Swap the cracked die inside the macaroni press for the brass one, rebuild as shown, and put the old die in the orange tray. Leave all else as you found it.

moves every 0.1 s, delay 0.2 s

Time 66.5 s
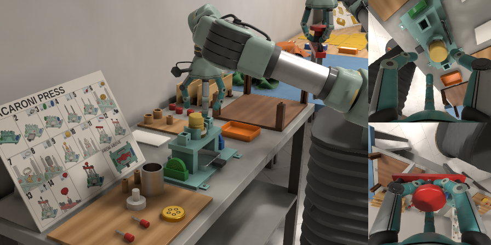C522 R606574611500600500440500420020t500481646i515509645m484508645e650548654 L516612556500600500414500551070t500556646i532482648m469482648e525552485

Lt500503500i497501501m503502501
Lt500504500i497501501m503502501
Li496502501m503502501
Li496502500m504502500
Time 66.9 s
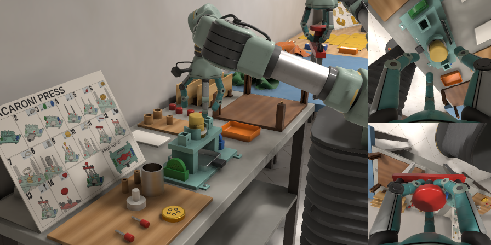C522 R606574611500600500440500420020t500481646i515509645m484508645e650548654 L516612556500600500414500551069t500563646i528484649m472484649e525552485

Rt501536476i461472458m539475457 Lt500503500i495503500m505502500
Li495503500m505503500
Lt500503500i495503499m505503499
Li494503499m505503499
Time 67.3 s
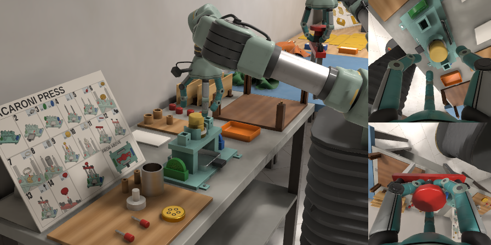C522 R606574611500600500440500420020t500481646i516508645m485508645e650548654 L516612556500600500414500551065t500567646i524486650m476486649e525552485

Lt500502501i494503499m505503499
L501498497t500502500i495503499m505503499
Lt500503500i494503498m505503499
Li494503498m505503499
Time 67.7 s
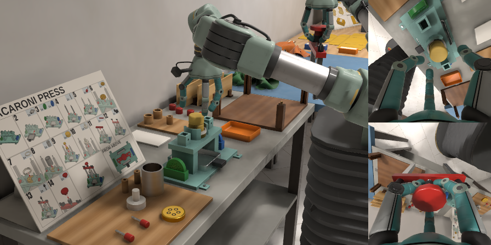C522 R606574611500600500440500420020t500481646i516508645m485508645e650548654 L516612556500600500414500551058t500570647i517490649m482490648e525552485

Lt500502500i495503499m505503499
Li497502499m504502499
hold
L501504499
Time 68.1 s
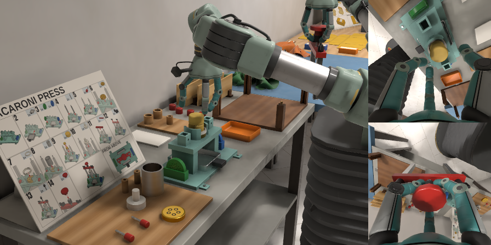C522 R606574611500600500440500420020t500481646i516508645m485508645e650548654 L516612555500600500414500551050t500572647i511493647m488493647e525552485

L501513498
L501522498
L501527497
L501525498
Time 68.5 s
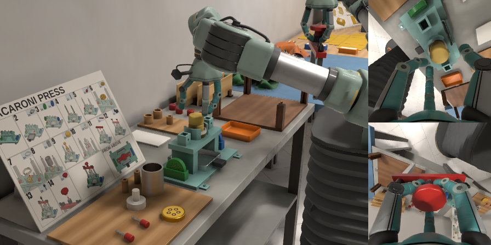C522 R606574611500600500440500420020t500481646i516508645m485508645e650548654 L516615555500600500414500551049t500573647i510494646m489494647e525554485

L501522498
L499514499
L497507500
L496501501
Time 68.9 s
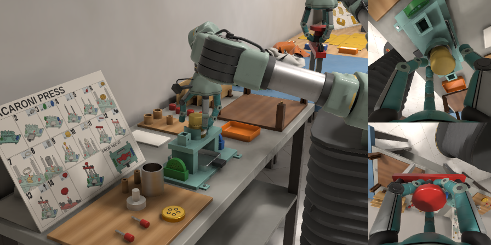C522 R606574611500600500440500420020t500481646i516508645m485508645e650548654 L516624555500600500414500551049t500573647i510494646m489494647e523560485

hold
L500498500500500500500
hold
Rm538474458
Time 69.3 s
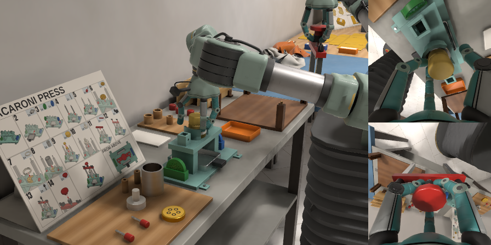C522 R606574611500600500440500420020t500481646i516508645m485508645e650548654 L515625556500600500414500550049t500573647i510494646m489494647e523562485

L500499498
hold
hold
L500499498
Li500501501
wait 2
Lt500486503i502502501
Lt500486502i502502500
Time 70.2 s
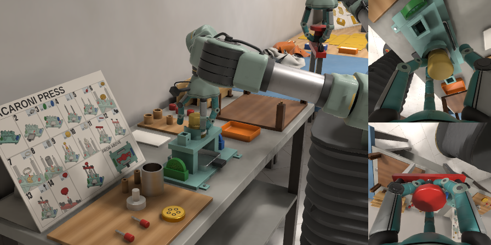C522 R606574611500600500440500420020t500481646i516508645m485508645e650548654 L515625556500600500414500550048t500573647i509494647m489494647e523562486

Lt500486502i503502500
Lt500489501i504501500
Lt500490500i505501500
Li505501500
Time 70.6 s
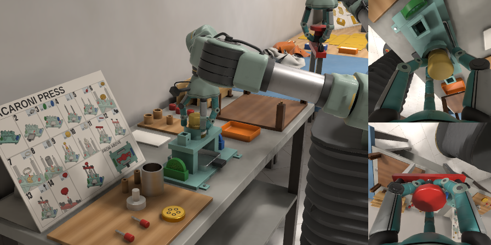C522 R606574611500600500440500420020t500481646i516508645m485508645e650548654 L515625556500600500414500550038t500558649i510494647m489494647e523562486

Lt500495499i505502500
Lt500495499i505502501
Lt500495499
Lt500496498i502503501
Lt500496498i501504501m501502500
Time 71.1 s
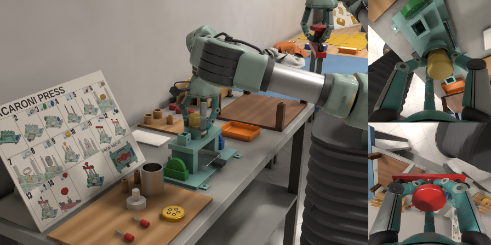C522 R606574611500600500440500420020t500481646i516508645m485508645e650548654 L515625556500600500414500550033t500548649i511494646m489493647e523562486

Lt500495498i499505500m501503499
Lt500493498i499505500m501504499
L500498498t500490498m502504498
L500493498t500488498m502505498
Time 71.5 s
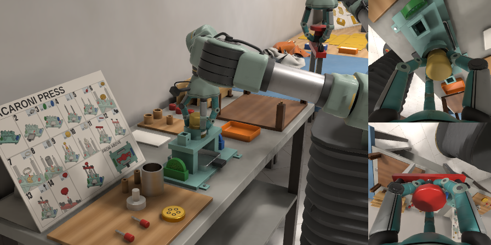C522 R606574611500600500440500420020t500481646i516508645m485508645e650548654 L515625556500600500414500550031t500546647i510494647m489493647e523562486

L500487498t500488498i501504499m503505497
L501481498
L502480497
L501481490
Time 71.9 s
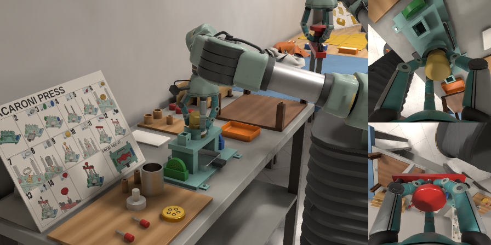C522 R606574611500600500440500420020t500481646i516508645m485508645e650548654 L515624556500600500414500550030t500544646i510494648m489493647e523561485

L499484481
L497489469t500499500i499501499m500502500
L497494461t500498501m500503500
L496500455t500497501i498502498m500504500
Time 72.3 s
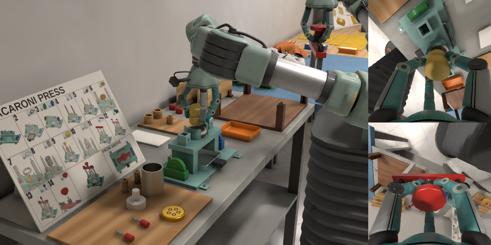C522 R606574611500600500440500420020t500481646i516508645m485508645e650548654 L515617553500600500414500550030t500544646i511494647m490493647e523557483

L496503453t500495501i498503498m501505500e499502459
L496506454t500492500i498503498m501506499
L496507457t500490499i498503499m503506498
L497508462
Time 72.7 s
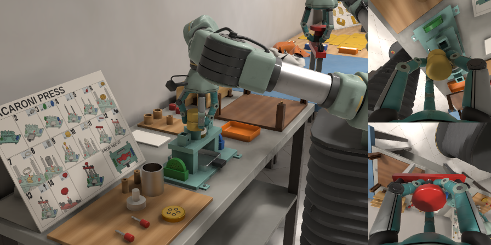C522 R606574611500600500440500420020t500481646i516508645m485508645e650548654 L513617538500600500414500550031t500546648i510494646m489494648e523557468

L497510466
L498511468
Rt501536475m538474459 L497512469
L498513470
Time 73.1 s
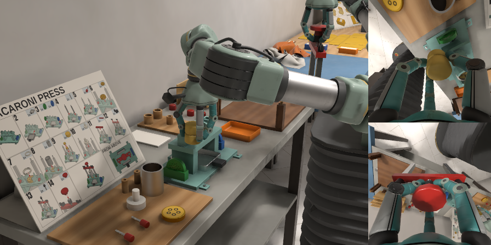C522 R606574611500600500440500420020t500481646i516508645m485508645e650548654 L511620524500600500414500550030t500544648i510494646m489494648e523559454

L498514471
L498516472
L498518474
L498520475
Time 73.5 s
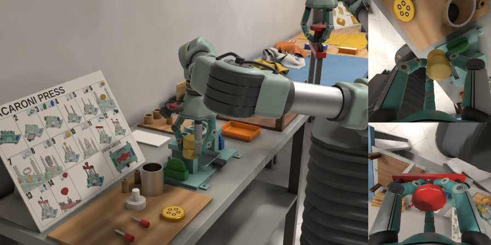C522 R606574611500600500440500420020t500481646i516508645m485508645e650548654 L510626514500600500414500550030t500544648i510494646m489494648e524564444

L499523477
L499526480
L499529483
L499531486
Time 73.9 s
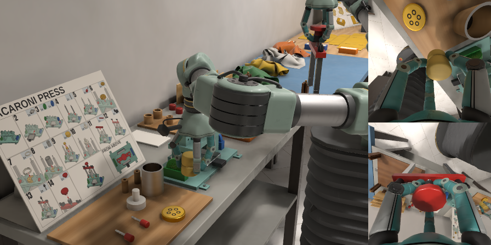C522 R606574611500600500440500420020t500481646i516508645m485508645e650548654 L509633505500600500414500550030t500544648i510494646m489494648e526570436

L500532490
L500525494
L501516498
L501506499
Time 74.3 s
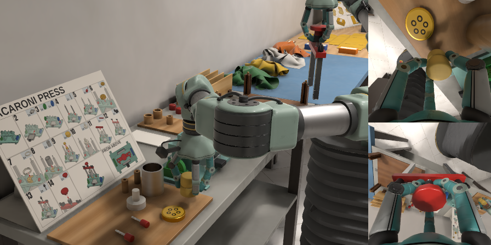C522 R606573611500600500440500420020t500481646i516508645m485508645e650548654 L509645499500600500414500551030t500544648i510494646m489494648e527578432

hold
Lt500498498i500501500m501500498
Lt500499498i501501500m500500499
Lt500500498
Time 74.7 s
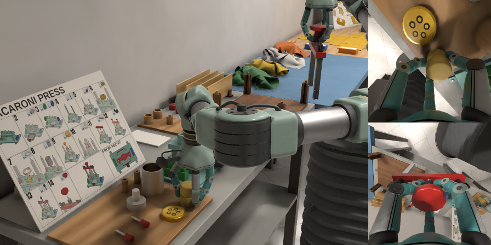C522 R606573611500600500440500420020t500481646i516508645m485508645e650548654 L509649499500600500414500550030t500544648i510494646m489494648e527580431

Lt500497498i501502500m501502499
Lt500494498i500503500m501503498
L501499500t500492499m502504498
L501499501
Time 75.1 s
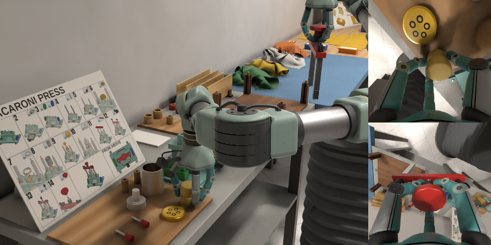C522 R606574611500600500440500420020t500481646i516508645m485508645e650548654 L509650499500600500414500550032t500546646i511494647m489493647e527580431

hold
Lt500498501i499501499m501502500
Lt500497502i498501499m501503501
Lt500496502i497501498m502504500
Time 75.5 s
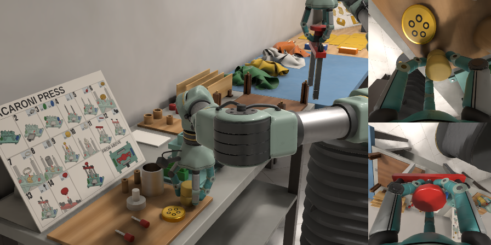C522 R606574611500600500440500420020t500481646i516508645m485508645e650548654 L509650499500600500414500550031t500544646i511494647m489493646e527580432

Lt500494501i496502497m502505499
Lt500511500i503498500m496500500
Li504499500
Lt500511500i504499500m496499500
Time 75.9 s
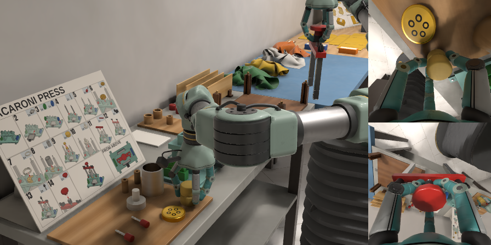C522 R606574611500600500440500420020t500481646i516508645m485508645e650548654 L509649499500600500414500550030t500545648i510493646m490493648e527580432

Lt500511499i505498501m497497500
Lt500511499m497497500
Lt500510498i502498500m498498499
Lt500506500
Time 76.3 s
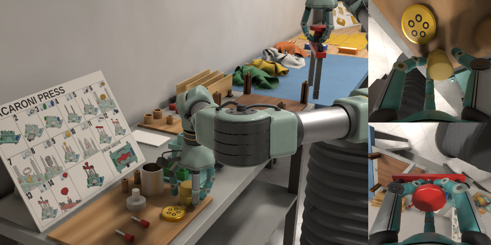C522 R606574611500600500440500420020t500481646i516508645m485508645e650548654 L509650499500600500414500550047t500560648i515492647m485492647e527581432

Lt500504500
Lt500503500
Lt500504500
Lt500504500
Lt500504500
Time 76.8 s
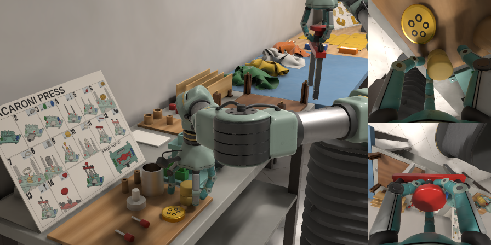C522 R606574611500600500440500420020t500481646i516508645m485508645e650548654 L509650499500600500414500550055t500570647i516490646m484491646e527580432

Lt500504499
Lt500504499
L501493499
L501483499
L501474499
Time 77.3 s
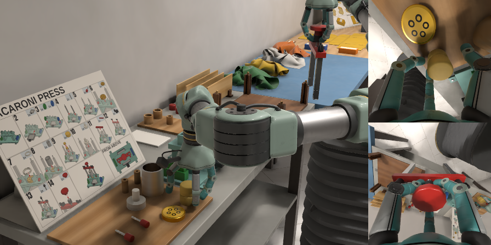C522 R606574611500600500440500420020t500481646i516508645m485508645e650548654 L509650499500600500414500550059t500576646i516490646m484491646e527580432

L501469499
Rt501536475m538474460 L501469501
L502471506
L503474513
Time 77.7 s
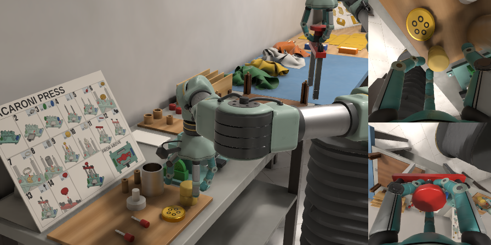C522 R606574611500600500440500420020t500481646i516508645m485508645e650548654 L509642499500600500414500550060t500577646i516490646m484491646e527576431

L504475520
L505476527
L506477534e491480535
L506479537e492479537
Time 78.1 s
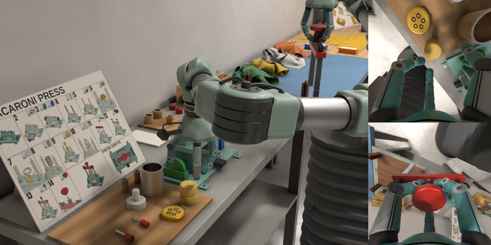C522 R606573611500600500440500420020t500481646i516508645m484508645e650548654 L509633504500600500414500550060t500577646i516490646m484491646e527570435

L506481538e493482538
L506484536
L506486535
L506487536
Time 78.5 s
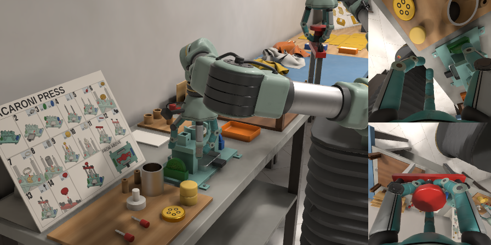C522 R606574611500600500440500420020t500481646i516508645m484508645e650548654 L511625517500600500414500550060t500577646i516490646m484491646e524562447

L506488538
L507489541
L507491544
L508494545
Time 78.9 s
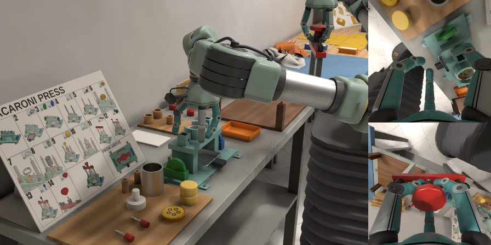C522 R606574611500600500440500420020t500481646i516508645m484508645e650548654 L513621531500600500414500550060t500577646i516490646m484491646e522559461

L508498543
L506504536
L505511527
L503516516
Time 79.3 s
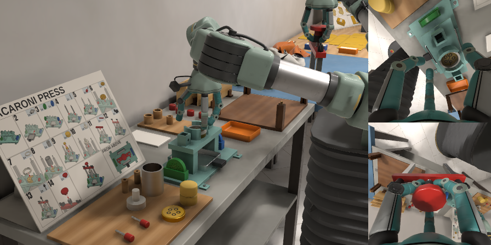C522 R606574611500600500440500420020t500481646i516508645m484508645e650548654 L516619547500600499414501550060t500577646i516490646m484491646e523557477

L502516506
L501515500
L501514498
L501512498
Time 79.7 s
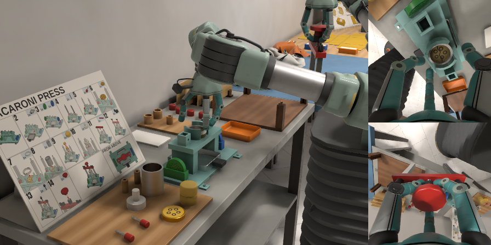C522 R606574611500600500440500420020t500481646i516508645m484508645e650548654 L517624555500600500414501550060t500577646i516490646m484491646e523560485

hold
hold
hold
hold
